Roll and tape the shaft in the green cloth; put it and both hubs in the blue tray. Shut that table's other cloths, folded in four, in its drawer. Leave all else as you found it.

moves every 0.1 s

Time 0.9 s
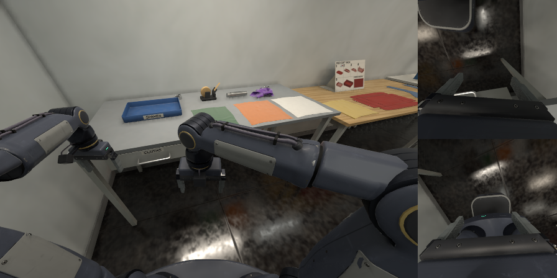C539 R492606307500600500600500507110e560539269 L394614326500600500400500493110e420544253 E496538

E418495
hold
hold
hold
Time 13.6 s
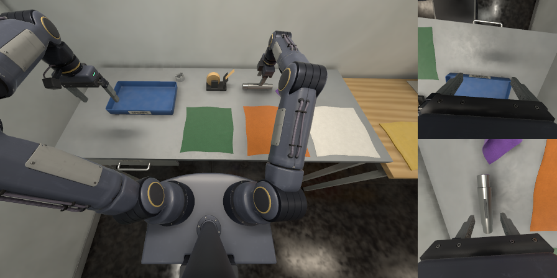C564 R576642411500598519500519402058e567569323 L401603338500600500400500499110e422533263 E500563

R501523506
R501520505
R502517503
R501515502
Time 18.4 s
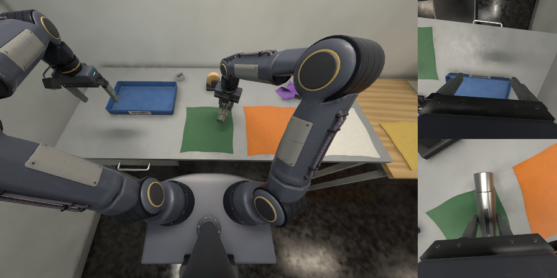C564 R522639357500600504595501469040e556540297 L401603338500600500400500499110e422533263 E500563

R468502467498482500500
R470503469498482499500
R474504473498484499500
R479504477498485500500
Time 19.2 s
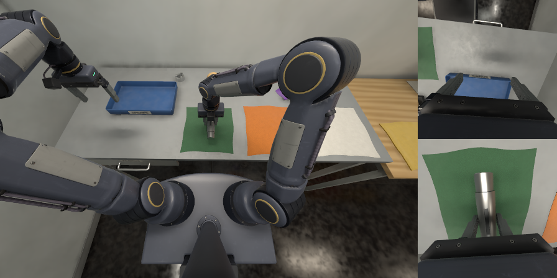C564 R505649340500600500600500502040e549540297 L401603338500600500400500499110e422533263 E500563

R500512497
R501507498
R501500499
R501496499
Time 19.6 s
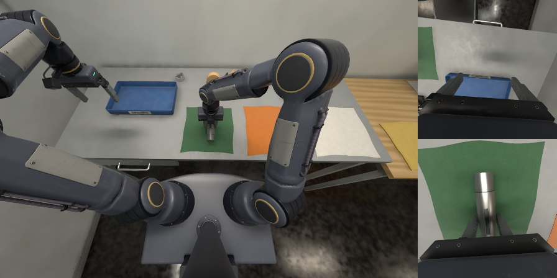C564 R505653340500600500600500502040e547542299 L401603338500600500400500499110e422533263 E500563

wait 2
R501496499
R501498499
R501500499
R500501499
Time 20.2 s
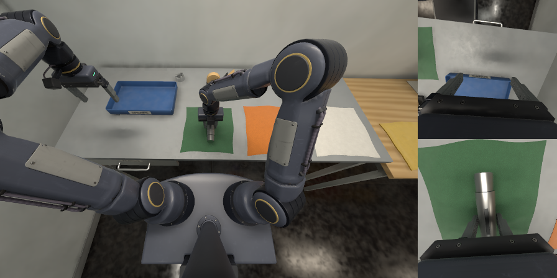C564 R505654340500600500600500502040e547542300 L401603338500600500400500499110e422533263 E500563

R500500499
R501499499
hold
hold
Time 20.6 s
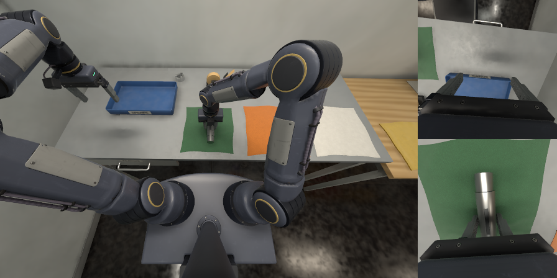C564 R505656340500600500600500502040e546543301 L401603338500600500400500499110e422533263 E500563

hold
hold
hold
R501495499
hold
hold
R501500499500500500522
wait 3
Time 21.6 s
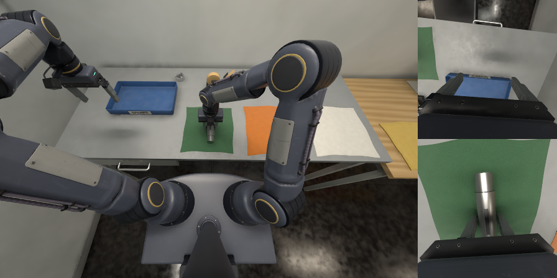C564 R505656340500600500600500502052e546543301 L401603338500600500400500499110e422534263 E500563

hold
hold
hold
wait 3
R501495499 L501499499500500500460
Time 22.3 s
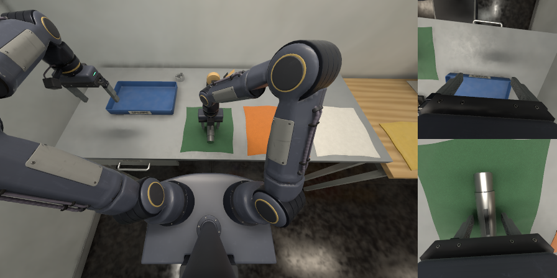C564 R505656340500600500600500502062e546543301 L401603338500600500400500499110e422534263 E500563

R501489499 L501499499500500500460
R501479499 L501498498500500500460
R502470499
R508462499 L501499499500500500460
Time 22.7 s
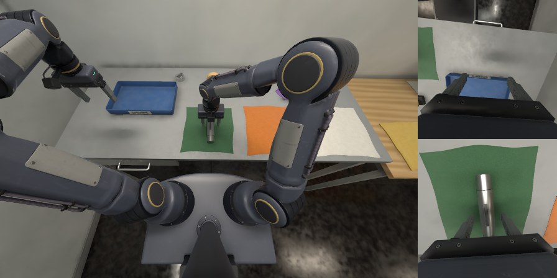C564 R506647340500600500600500502062e549540297 L401603338500600500400500499086e422534263 E500563

R516459499 L501499499500500500460
R531467498 L501499499500500500471
R543479497 L502499499
R550490497 L506500499500498501500
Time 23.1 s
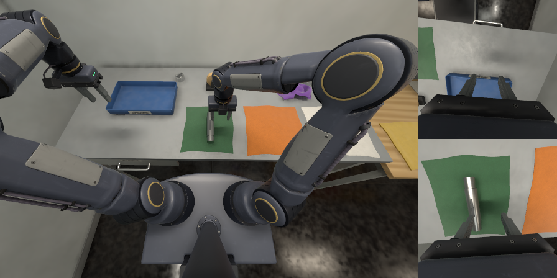C563 R519635340500600500600500502062e559535289 L401603338500600499400500499050e422534263 E500563

R551494498 L511501499500496501500
R551496498 L521503499501493500500
R551496497 L530506500501490500500
R551496497500501500500 L540509500500487500500
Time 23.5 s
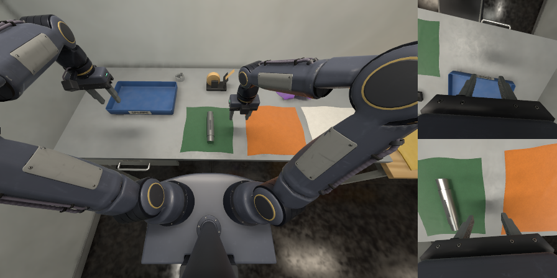C563 R540634339500600500600500501062e570534281 L410606338500600500401500487050e423533262 E500563

R551496498 L547511500500484500500
R551496498 L550511500500483500500
R551495497 L550511499500483500500
R550495497 L550511499500483499500
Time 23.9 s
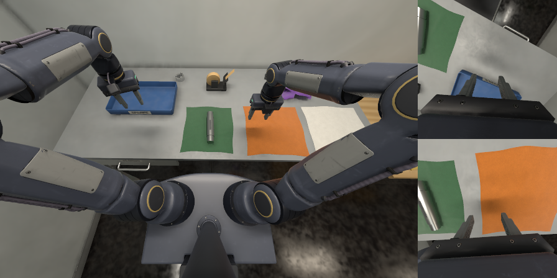C563 R561632339499600500600501501062e577533274 L431611338499600500407499464050e424532263 E500563

R550496498 L549512500500483499500
R550496498 L550512500500483500500
R548496498 L549511500501482500500
R543496497500501499500 L551512499501482499500
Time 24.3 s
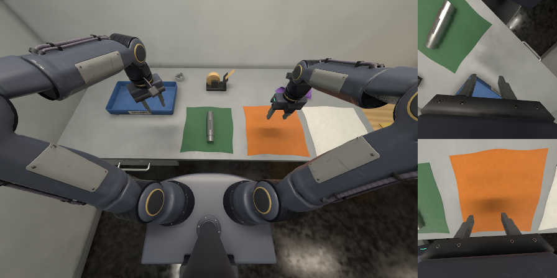C563 R582631338500600500600500501062e581533270 L452616339499600500419500442050e427533268 E500563

R535497498 L550512500500482499500
R524497498 L549512500500483500500
R514498499 L548511501500483500500
R506499498 L548511500500483499500
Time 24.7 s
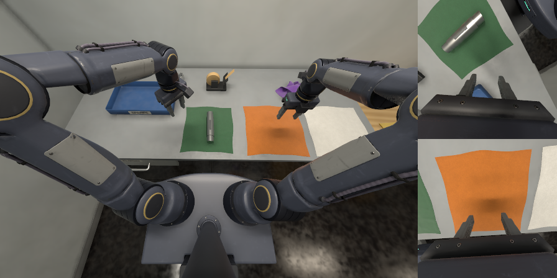C563 R591630338500600500600500500062e582534269 L472621340499600500436499423050e433533277 E500563

R502499499 L550511500501482499500
L549511499501482500500
L549512500500483500500
L549513500500483499500
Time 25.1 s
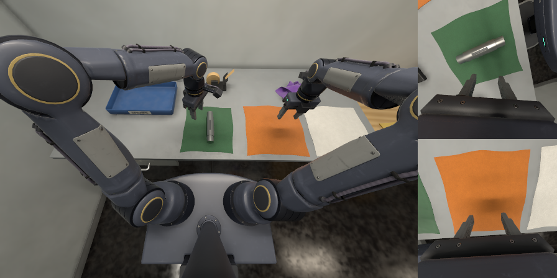C563 R591630338500600500600500500062e583534269 L493626340499600500457499410050e444535286 E500563

L549513500501483499500
L547514499501484499500
L546517499500484500500
L545520500500485500500
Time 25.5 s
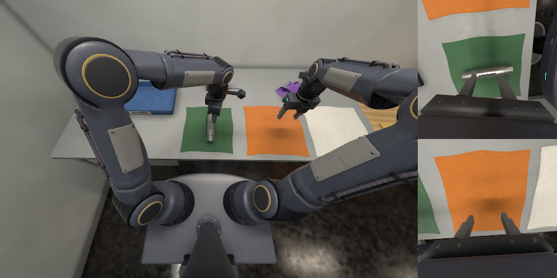C564 R591630338500600500600500500062e582534269 L513633340499600500480499402050e459538293 E500563

L545523499500486499500
L538523499501487499500e532515513
L531521499501488499500
L523519499501492499500
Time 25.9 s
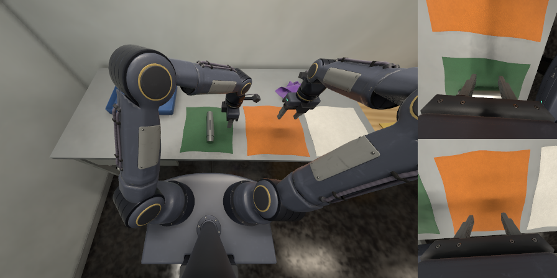C564 R591630338500600500600500500062e582534269 L529643340500600500498500400050e473545299 E500563

L516518499500496500500
L509519499
L504520499
L500517499
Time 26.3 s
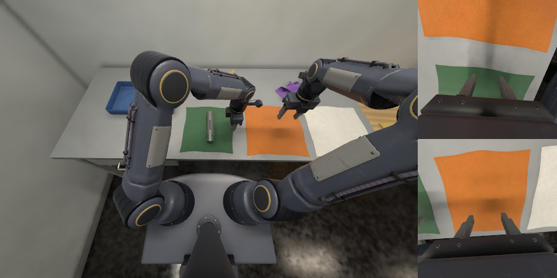C564 R591630338500600500600500500062e582534269 L533651340499600500500500400050e480549301 E500563

L499512499
L499506499
hold
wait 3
R498499499 L498499499
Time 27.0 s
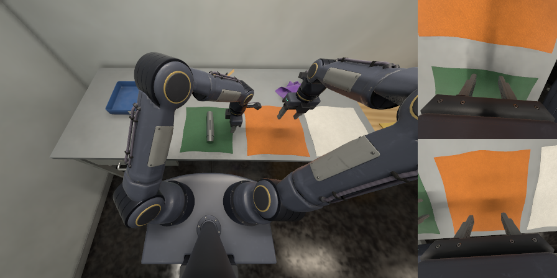C564 R591630338500600500600500500062e582534269 L533654340499600500500500400050e481550302 E500563

R497499499 L498498499
hold
L499499499
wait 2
L499502499
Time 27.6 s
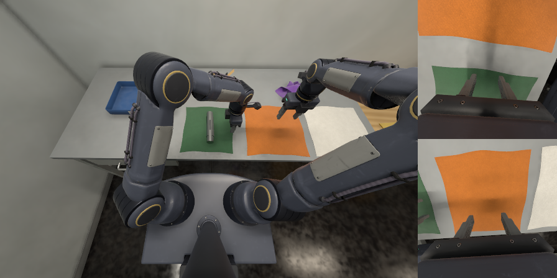C564 R590630338500600500600500500062e582534269 L532654340499600500500500400050e480550302 E500563

L499505499
L499507499
L499508499
L499508499
